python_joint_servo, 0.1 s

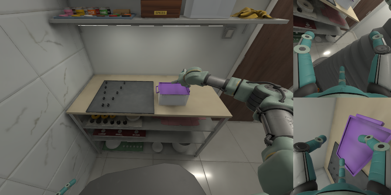R joints 82 49 -90 84 56 -61 -86, 729 -371 208, 77 -15 -62, -55 32 -77, 90, tips 0 -53 147, 46 27 146, -46 26 147. L joints -58 25 30 137 -90 67 -118, 182 217 112, 52 -79 -32, -9 -43 90, 142, tips 0 82 147, 71 -41 147, -71 -41 147. Torso joints 459. Base. Camera 106 -15 642, 73 -12 -67, -17 -99 0
right.servo_j([1.436, 0.851, -1.574, 1.464, 0.976, -1.065, -1.504])
right.gripper.move(0.090)
right.move_thumb(0.000, -0.053, 0.147)
right.move_index(0.046, 0.027, 0.146)
right.move_middle(-0.046, 0.026, 0.147)
left.servo_j([-1.005, 0.444, 0.530, 2.396, -1.568, 1.169, -2.064])
left.gripper.move(0.142)
left.move_thumb(0.000, 0.082, 0.147)
left.move_index(0.071, -0.041, 0.147)
left.move_middle(-0.071, -0.041, 0.147)
torso.move(0.459)
base.move(0.000, 0.000, 0.000)

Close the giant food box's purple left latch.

right.servo_j([1.471, 0.782, -1.621, 1.491, 0.974, -1.145, -1.611])
right.move_index(0.046, 0.026, 0.146)
